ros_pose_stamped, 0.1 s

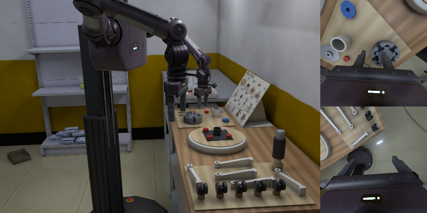R 442 -320 338, 0 0 -100, 0 -100 0, 110. L 317 489 109, 0 0 -100, -48 -88 0, 47. Base. Camera 798 -1302 693, -38 88 -30, 92 39 -3
right_pose: {position: {x: 0.4419, y: -0.3197, z: 0.3376}, orientation: {x: 1.000, y: 0.000, z: -0.001, w: 0.001}}
right_gripper: {position: 0.1100}
left_pose: {position: {x: 0.3165, y: 0.4891, z: 0.1089}, orientation: {x: 0.969, y: -0.247, z: -0.001, w: 0.002}}
left_gripper: {position: 0.0470}
base: {forward: 0.0000, left: 0.0000, turn_left: 0.000}

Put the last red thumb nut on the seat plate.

right_pose: {position: {x: 0.4423, y: -0.3197, z: 0.3375}, orientation: {x: 1.000, y: 0.000, z: -0.001, w: 0.001}}
left_pose: {position: {x: 0.3103, y: 0.5481, z: 0.0919}, orientation: {x: 0.992, y: -0.127, z: -0.001, w: 0.003}}
base: {forward: 0.0000, left: -0.0002, turn_left: 0.000}
